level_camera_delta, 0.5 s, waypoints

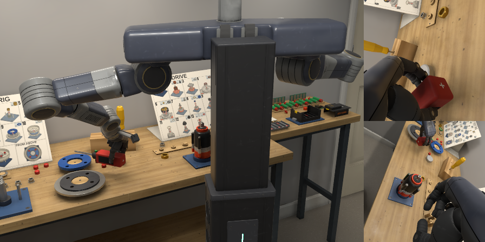R 268 437 1532, 1 100 -1, -98 1 -18, 7, tips 18 31 106, 18 63 108, 6 44 74, -10 40 66, -21 39 59. L -265 658 1367, -32 94 12, -37 0 -93, 35, tips 15 -21 124, 25 -71 125, 7 -72 125, -10 -42 56, -22 -41 52. Base. Camera 743, -1 36 93, 100 2 0

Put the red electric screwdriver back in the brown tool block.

R500500500500500500499t500499501i500500500m500499499l500500500 L500483500500500500485t505453479i496525492m498523490r499499499l500499500 B500500500
